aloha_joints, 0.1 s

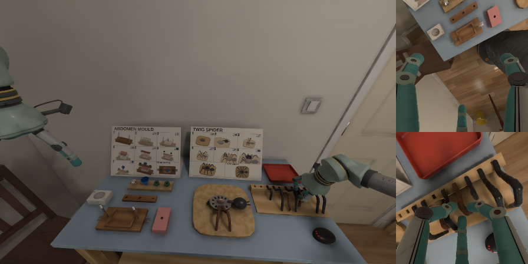R joints 82 71 -96 94 -122 72 -22, 517 -475 77, 29 -1 -96, -85 -47 -25, 23, tips 0 -20 147, 17 9 146, -16 10 146. L joints 147 66 -117 106 -116 140 -105, 368 399 396, 0 0 -100, 0 -100 0, 142, tips 0 82 147, 71 -41 147, -71 -41 147. Torso joints 370. Base. Camera 116 1 630, 87 1 -50, 1 -100 0
[2.566, 1.154, -2.050, 1.843, -2.024, 2.440, -1.833, 1.00, 0.000, 0.082, 0.147, 0.071, -0.041, 0.147, -0.071, -0.041, 0.147, 1.430, 1.240, -1.673, 1.640, -2.128, 1.263, -0.378, 0.16, 0.000, -0.020, 0.147, 0.017, 0.009, 0.146, -0.016, 0.010, 0.146, 0.370, 0.000, 0.000, 0.000]

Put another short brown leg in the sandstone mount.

[2.565, 1.156, -2.049, 1.846, -2.024, 2.438, -1.831, 1.00, 0.000, 0.082, 0.147, 0.071, -0.041, 0.147, -0.071, -0.041, 0.147, 1.410, 1.238, -1.663, 1.635, -2.132, 1.250, -0.374, 0.16, 0.000, -0.020, 0.147, 0.017, 0.010, 0.146, -0.017, 0.010, 0.147, 0.371, 0.000, 0.000, 0.000]
